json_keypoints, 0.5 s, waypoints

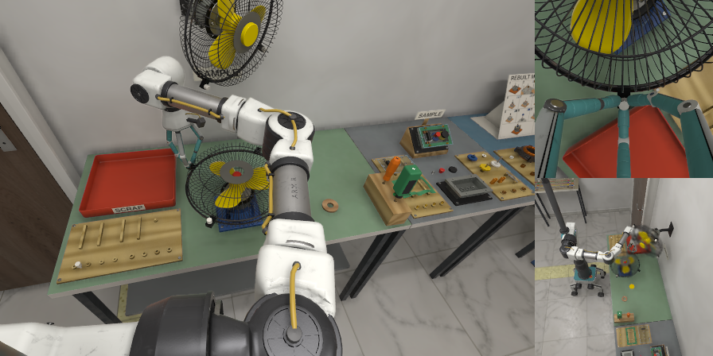R 644 3 969, -4 -7 -100, -55 83 -4, 8, tips 0 -11 199, 9 6 198, -9 5 199. Base. Camera -39 -154 1601, 69 -10 -72, -9 -99 6
{"arm": {"points": [648.4, 11.0, 1088.5, 651.5, -8.9, 969.4, 636.0, 14.5, 968.4], "thumb": [0.0, -10.5, 198.6], "index": [9.4, 5.6, 198.4], "middle": [-8.7, 4.7, 198.9]}, "base": [0.0, 0.0, 0.000]}

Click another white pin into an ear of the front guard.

{"arm": {"points": [649.3, 14.5, 1114.4, 654.6, -8.3, 995.5, 635.8, 20.0, 994.1], "thumb": [0.0, -13.7, 199.0], "index": [12.2, 7.1, 198.9], "middle": [-11.6, 6.4, 199.0]}, "base": [-0.1, -0.5, 0.000]}
